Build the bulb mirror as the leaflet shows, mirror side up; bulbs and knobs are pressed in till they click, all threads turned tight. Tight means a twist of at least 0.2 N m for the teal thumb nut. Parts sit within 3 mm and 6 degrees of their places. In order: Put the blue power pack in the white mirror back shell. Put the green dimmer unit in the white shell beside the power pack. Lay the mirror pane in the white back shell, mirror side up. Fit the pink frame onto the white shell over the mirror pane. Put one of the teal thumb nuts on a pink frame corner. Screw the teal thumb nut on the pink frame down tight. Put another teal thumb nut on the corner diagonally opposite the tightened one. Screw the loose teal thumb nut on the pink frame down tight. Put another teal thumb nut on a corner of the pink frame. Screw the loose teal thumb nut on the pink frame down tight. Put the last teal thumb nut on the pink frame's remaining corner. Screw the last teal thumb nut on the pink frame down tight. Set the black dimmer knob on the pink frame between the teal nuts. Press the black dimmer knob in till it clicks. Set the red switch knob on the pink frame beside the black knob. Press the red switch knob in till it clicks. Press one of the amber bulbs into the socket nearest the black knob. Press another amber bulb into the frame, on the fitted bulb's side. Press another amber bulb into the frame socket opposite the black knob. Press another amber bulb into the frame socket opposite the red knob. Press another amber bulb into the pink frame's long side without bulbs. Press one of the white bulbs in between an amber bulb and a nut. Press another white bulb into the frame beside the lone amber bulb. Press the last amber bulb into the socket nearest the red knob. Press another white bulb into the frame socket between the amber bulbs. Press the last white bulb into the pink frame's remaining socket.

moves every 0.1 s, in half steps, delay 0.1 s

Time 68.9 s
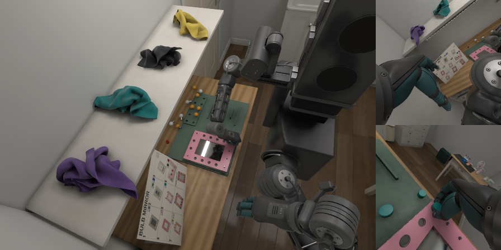C557 R538797406499600500599501489019t514529625i524563626m507563625r490540566e545709474 L538668280500600500593500464096t515512623i521394624m504394625r487393622e584697230

R501500502498612501500t503514496m500494498r500500497
R501500502498612501500r500500497e593500564
R501500502500612500500i498492498
R503500501500610500500r500500497e592490549
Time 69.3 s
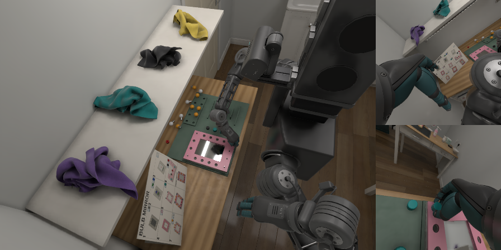C557 R538797406499600501560501420018t514531624i524563625m507563625r490541562e562710488 L538668280500600500593500464096t515512623i521394624m504394625r487393622e584697230

R503500501498608501500
R502498499498598501500r500501497e596508529
R504498499498588501500e601530514
R504500499498582501500e603542503
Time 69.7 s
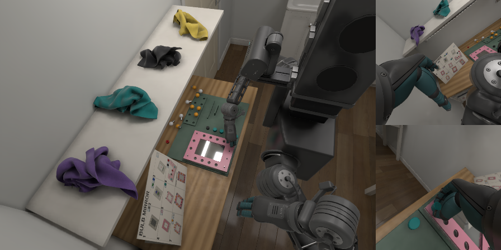C557 R538797406500600500490500401018t514530624i524563626m507563625r490541558e581709496 L538668280500600500593500464096t515512623i521394624m504394625r487393622e584697230

R504500499501580502500r500501498
R504500499501578502500
R504500499501578502500
R503500497500586500500
